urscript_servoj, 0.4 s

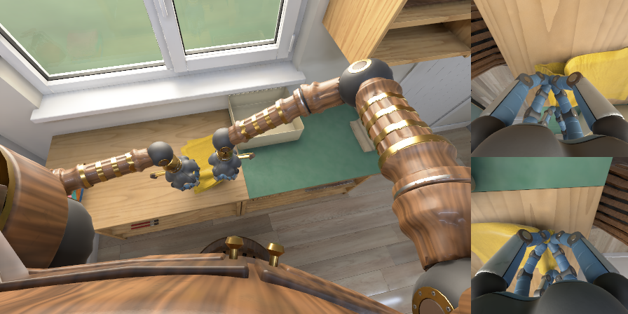R joints 3 80 -127 99 71 -54 -48, 467 117 901, -1 3 -100, -89 45 2, 2, tips 0 -12 179, 8 7 177, -5 10 178, -19 -1 173. L joints 87 60 -131 125 45 -67 -64, 410 248 901, 7 -20 -98, 47 87 -15, 0, tips 0 8 176, 10 -1 178, -2 -6 180, -12 2 179. Torso joints 552. Base. Camera 100 13 1778, 46 7 -88, 15 -99 0
servoj([0.0450, 1.3954, -2.2165, 1.7268, 1.2440, -0.9446, -0.8299]) # right
rq_move(252) # right
set_thumb([0.000, -0.012, 0.179]) # right
set_index([0.008, 0.007, 0.177]) # right
set_middle([-0.005, 0.010, 0.178]) # right
set_ring([-0.019, -0.001, 0.173]) # right
servoj([1.5175, 1.0529, -2.2942, 2.1873, 0.7854, -1.1768, -1.1195]) # left
rq_move(255) # left
set_thumb([0.000, 0.008, 0.176]) # left
set_index([0.010, -0.001, 0.178]) # left
set_middle([-0.002, -0.006, 0.180]) # left
set_ring([-0.012, 0.002, 0.179]) # left
set_torso([0.552])
set_base([0.000, 0.000, 0.0000])

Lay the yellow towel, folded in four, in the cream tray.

servoj([0.0459, 1.3962, -2.2151, 1.7260, 1.2465, -0.9450, -0.8325]) # right
rq_move(255) # right
set_thumb([0.000, 0.016, 0.161]) # right
set_index([-0.023, 0.000, 0.152]) # right
set_middle([0.000, -0.024, 0.151]) # right
set_ring([0.002, 0.000, 0.160]) # right
servoj([1.5105, 1.0526, -2.2920, 2.1929, 0.7775, -1.1937, -1.1068]) # left
set_thumb([0.000, -0.007, 0.165]) # left
set_index([-0.020, 0.000, 0.155]) # left
set_middle([0.000, 0.025, 0.156]) # left
set_ring([0.021, 0.000, 0.155]) # left
set_base([0.000, 0.000, 0.0001])
